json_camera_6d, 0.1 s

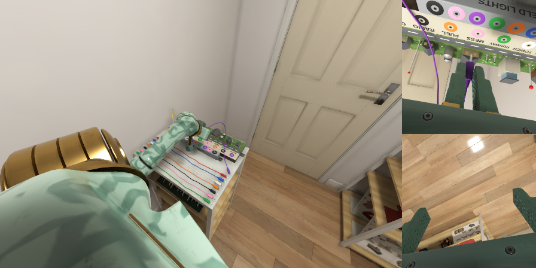R 449 301 -35, 0 74 67, -64 -51 57, 110. L 20 5 736, 37 21 91, -82 -39 42, 11. Base. Head 50 42. Camera 620, 0 -74 -67
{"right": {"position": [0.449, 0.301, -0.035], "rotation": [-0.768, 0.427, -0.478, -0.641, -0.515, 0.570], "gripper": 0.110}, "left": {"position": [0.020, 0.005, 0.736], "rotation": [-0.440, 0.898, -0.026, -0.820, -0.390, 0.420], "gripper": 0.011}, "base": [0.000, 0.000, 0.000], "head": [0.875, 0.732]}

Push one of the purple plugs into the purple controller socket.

{"right": {"position": [0.449, 0.301, -0.035], "rotation": [-0.768, 0.427, -0.477, -0.641, -0.514, 0.571], "gripper": 0.110}, "left": {"position": [0.017, 0.036, 0.756], "rotation": [-0.441, 0.897, -0.025, -0.819, -0.391, 0.420], "gripper": 0.000}, "base": [0.000, 0.000, 0.000], "head": [0.874, 0.732]}
